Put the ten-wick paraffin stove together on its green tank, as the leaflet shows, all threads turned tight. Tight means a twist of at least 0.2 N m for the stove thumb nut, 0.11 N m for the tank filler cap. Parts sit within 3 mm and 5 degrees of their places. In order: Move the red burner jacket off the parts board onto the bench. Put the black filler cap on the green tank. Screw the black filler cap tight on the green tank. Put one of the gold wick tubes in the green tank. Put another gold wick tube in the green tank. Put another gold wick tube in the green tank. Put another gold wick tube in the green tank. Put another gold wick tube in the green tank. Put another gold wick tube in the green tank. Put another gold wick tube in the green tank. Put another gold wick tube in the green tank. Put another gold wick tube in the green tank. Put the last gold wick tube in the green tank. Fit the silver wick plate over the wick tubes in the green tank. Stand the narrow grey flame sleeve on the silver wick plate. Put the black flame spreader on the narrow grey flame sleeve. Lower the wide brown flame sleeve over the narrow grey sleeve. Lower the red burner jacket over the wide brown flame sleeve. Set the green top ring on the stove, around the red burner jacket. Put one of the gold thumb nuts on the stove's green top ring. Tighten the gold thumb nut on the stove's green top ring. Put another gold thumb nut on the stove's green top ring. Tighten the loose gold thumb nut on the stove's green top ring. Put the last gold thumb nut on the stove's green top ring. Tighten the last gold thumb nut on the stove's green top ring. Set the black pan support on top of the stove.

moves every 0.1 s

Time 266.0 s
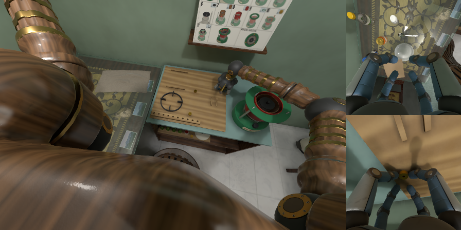C565 R605691400517595526476479595042t500467678i534500678m500529677r472500676e641594294 L328587292499600500569500572050t500535679i535500678m500466679r465500679e403523361

Ri504500501m500508502r491500502
Rt500498500m500506501r494500501
R501498499m500504501r496500501
R501493499
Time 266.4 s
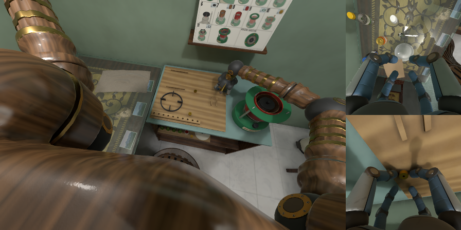C565 R605691400517595526476479595052t500464678i537500679m500536678r465500678e641594294 L328587292499600500569500572050t500535679i535500678m500466679r465500679e404523361

R500488499
R500486499
R500488498
hold
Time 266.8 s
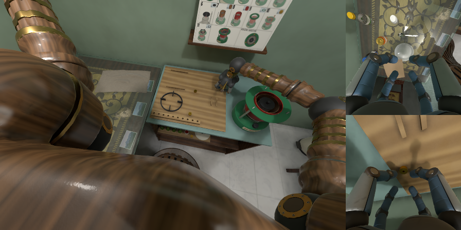C565 R604686400517595526476479595053t500464678i537500679m500536679r464500678e642592293 L328587292499600500569500572050t500535679i535500678m500466679r465500679e403523361

R501498499
hold
hold
R500498499499495499500t500502500i497500499m500498500r502500500
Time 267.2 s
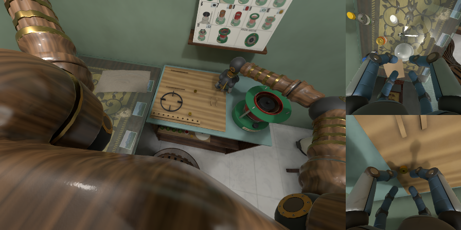C565 R604685400517595526475479595053t500464678i537500679m500536679r464500678e642592293 L328587292499600500569500572050t500535679i535500678m500466679r465500679e403523361

R500496498498491498500t500504500i494500499m500495500r504500500
R500496498496487498500i495500500e498491506
R500498498495483497500t500504500i496500500m500495500r504500500e497490507
R500499498495482497500t500501500i498500499m500498499r502500499
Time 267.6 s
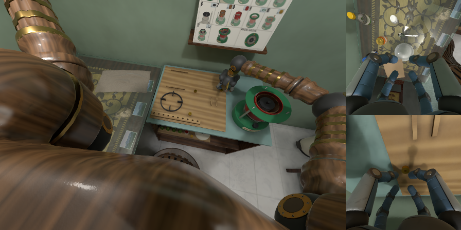C565 R604684399516596524457485589044t500468678i532500679m500532679r468500678e642588295 L328587292499600500569500572050t500535679i535500678m500466679r465500679e403523361

R499500497495482498500t500504498i494500497m500493497r507500497
R499500497495482498500t500499500i500499500m500499500r499500500
R499499498495482497500t500502499i497500499m500496499r503500499e496493506
R499499498496482498500t500504499i494500498m500494498r506500498
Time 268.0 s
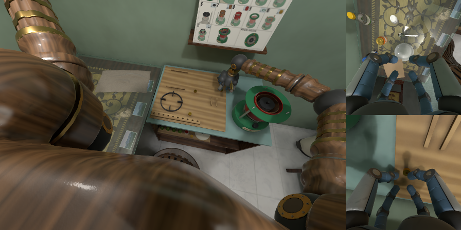C565 R604685399513597520434494575039t500470678i529500677m500528678r470500677e642585296 L328587292499600500569500572050t500535679i535500678m500466679r465500679e403523361

R500500498496482498500t500507498i490500496m500491496r509500497
R501500498495482498500t500505498r507500497
R500499498495482498500t500496502i506500503m500506503r494500503e495494507
R500499498496482498500m500509504r492500504
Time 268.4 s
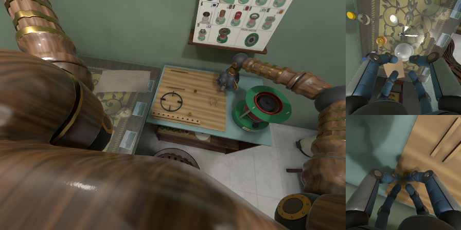C565 R603685398511598516414501550031t500473677i524500676m500524676r475500676e641583298 L328587292499600500569500572050t500535679i535500678m500466679r465500679e403523361

R500499498496482499500i508500504
R499500498496482499500t500499501
R499500498496482499500e495498505
R499500498496482499500
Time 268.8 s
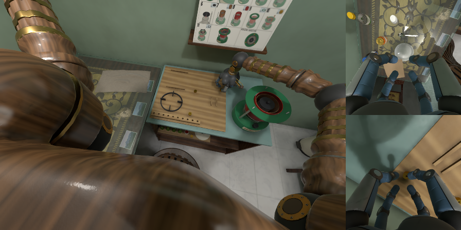C565 R603685398509599513404505528039t500470679i529500679m500529678r470500678e640582299 L328587292499600500569500572050t500535679i535500678m500466679r465500679e403523361

R500500498497482499500
R501500498497482500500
R501500498496482500500e496497504
R500499498496482500500
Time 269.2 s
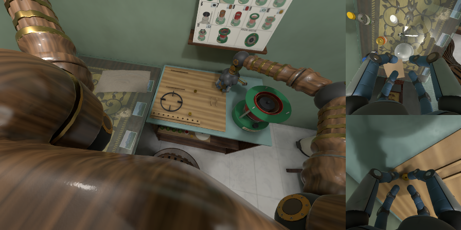C565 R603686397506599509400506496039t500470679i529500679m500529678r470500678e639581300 L328587292499600500569500572050t500535679i535500678m500466679r465500679e403523361

R500499498497481499500
R500500498497481500500
R500500498497482500500
R500500498497482500500
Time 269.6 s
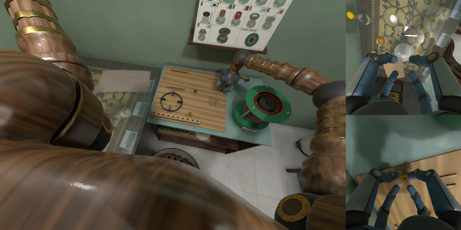C565 R603686397504600506405506471039t500470679i529500679m500529678r470500678e638581301 L328587292499600500569500572050t500535679i535500678m500466679r465500679e403523361

R500499498497482501500e495498505
R500499497498482501500
R500499497498481501500
R500499496497481501500
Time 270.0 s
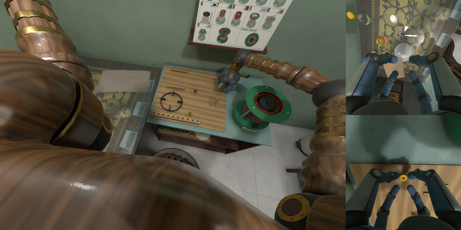C565 R602686396501600503419503441039t500470679i529500679m500529678r470500678e638580302 L328587292499600500569500572050t500535679i535500678m500466679r465500679e404523361

R500499498498483501500
R500502499499487501500
R500506499499491501500
hold
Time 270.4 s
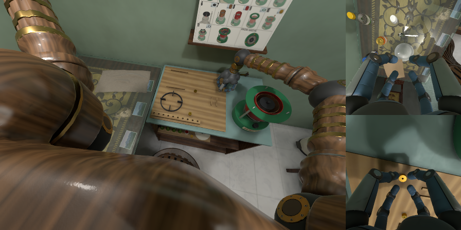C565 R602687396500600500430500428039t500470679i529500679m500529678r470500678e637582302 L328587292499600500569500572050t500535679i535500678m500466679r465500679e403523361

hold
hold
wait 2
R500505499
R500511500500500499500e492504506
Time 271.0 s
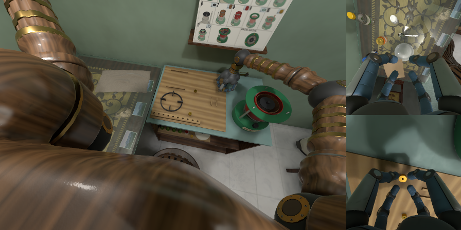C565 R602688396500600500431500428039t500470679i529500679m500529678r470500678e636583303 L328587292499600500569500572050t500535679i535500678m500466679r465500679e403523361

R500513499
R500510499
R501506498
R501501499
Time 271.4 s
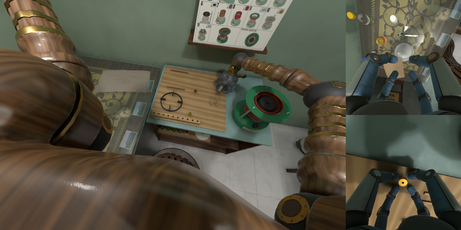C565 R602693396501600500431501428039t500471679i529500679m500529678r471500678e635584303 L328587292499600500569500572050t500535679i535500678m500466679r465500679e404523361

hold
hold
Rt500502500i498500500m500499500r502500500
Rt500504500i496500500m500496500r504500500
Rt500504500
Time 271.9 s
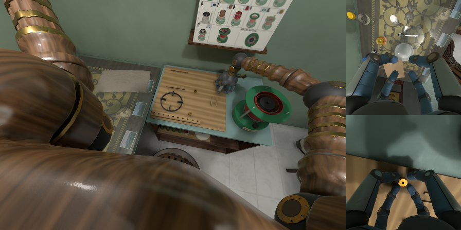C565 R602693396501600500431501428036t500472679i528500679m500528678r472500678e635584304 L328587292499600500569500572050t500535679i535500678m500466679r465500679e404523361

Rt500504500i496500500r504500500
Rt500504500i496500500m500496500r504500500
Rt500504500i496500500r504500500
Rt500504500i496500500m500496500r504500500
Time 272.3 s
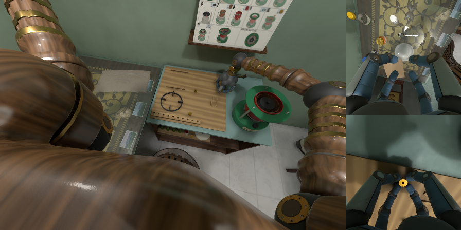C565 R602693396501600500431501428027t500477679i523500679m500524678r477500678e635584304 L328587292499600500569500572050t500535679i535500678m500466679r465500679e404523361

Rt500504500i495500500m500496500r504500500
Rt500505500m500496500r504500500
Rt500501500i499500500m500499500r501500500
Rt500505496i492500495m500492495r508500495
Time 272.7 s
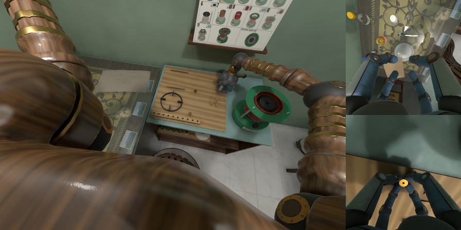C565 R602693396501600500431501428022t500480679i521500679m500522679r479500679e635584304 L328587292499600500569500572050t500535679i535500678m500466679r465500679e404523361

Rt500511493i483500490m500484490r516500490
R501498498t500515491i479500487m500479487r521500487
R503487496500498500500m500481489
R506473494500497500500r519500489
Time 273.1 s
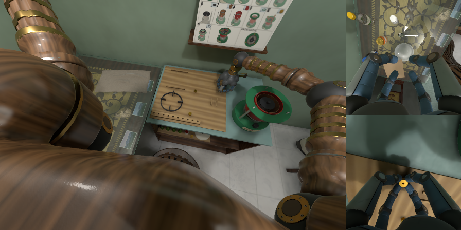C566 R603689395501600500432501427019t500481678i519501677m499520677r480500677e636583303 L328587292499600500569500572050t500535679i535500678m500466679r465500679e403523361

R511461489500496500500t500513493i481499489m501481490e515477491
R516454484500494501500e521472485
R518450483499492501500e520472484
R518451483499492501500e518474484
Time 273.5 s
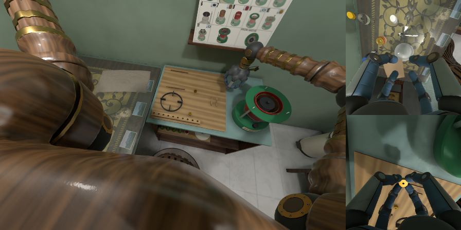C565 R609670389501600501440501420019t500481678i519500677m499520677r480500677e645572296 L328587292499600500569500572050t500535679i535500678m500466679r465500679e403523361

R518451484499493500500e516472483 Le503499501
R519451483499493500500e516473482
R520451480499492501500e515473480 Le503500502
R522455477499491501500e516475476
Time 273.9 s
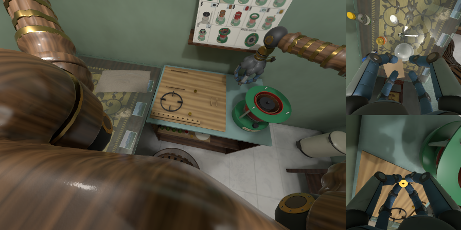C565 R617649381501600501449501414019t500481678i519500677m499520677r480500677e653559286 L328587292499600500569500572050t500535679i535500678m500466679r465500679e403522361

R525461472499490500500e517479472
R527468467499490500500e518481467
R530477461499489501500e519487463
R531484458499489501500e519491459
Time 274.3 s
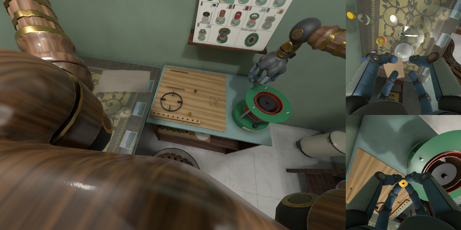C565 R629637366501600501464501407019t500481678i519500677m499520677r480500677e662550270 L328587292499600500569500572050t500535679i535500678m500466679r465500679e403523361

R532491456499489500500i481498489r519502489e518494456
R532495455499489500500e516498456
R531497455499490501500e514499455
R531497455499491501500e511497456
